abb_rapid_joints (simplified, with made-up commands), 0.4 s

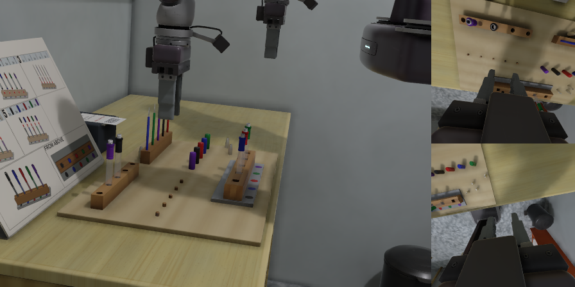R joints 25 18 20 118 0 24 -25, 348 -321 258, 0 0 -100, 0 -100 0, 34. L joints -10 45 21 82 0 32 10, 496 113 168, -1 0 -100, 1 -100 0, 34. Torso joints 839. Base. Camera 256 1071 369, 15 -96 -25, -98 -17 9
T_ROB_R: MoveAbsJ [24.7,18.3,19.7,118.4,0.1,23.7,-24.8], v10, fine, tool0;
T_ROB_R: g_MoveTo 34.4;
T_ROB_L: MoveAbsJ [-9.8,45.2,21.4,82.1,0.4,31.7,9.8], v10, fine, tool0;
T_ROB_L: g_MoveTo 33.9;
Set_torso [838.5];
Set_base [0.0,0.0,0.0];

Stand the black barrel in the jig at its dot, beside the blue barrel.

T_ROB_R: MoveAbsJ [24.8,18.3,19.7,118.4,0.1,23.7,-24.8], v10, fine, tool0;
T_ROB_L: MoveAbsJ [-5.1,58.5,13.3,64.5,-0.1,43.8,5.6], v200, fine, tool0;
Set_base [0.1,0.0,0.0];
